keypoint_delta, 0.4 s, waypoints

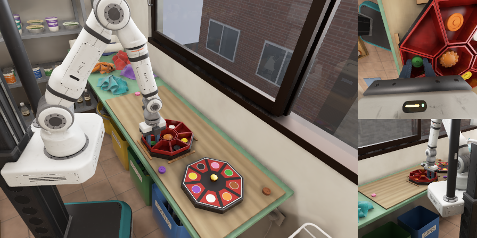R -77 738 779, 0 100 0, 84 0 55, 31. Base. Camera 1601, 4 61 79, 100 -6 0

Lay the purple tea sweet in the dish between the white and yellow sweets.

R500496500497500498504500503 B500500500
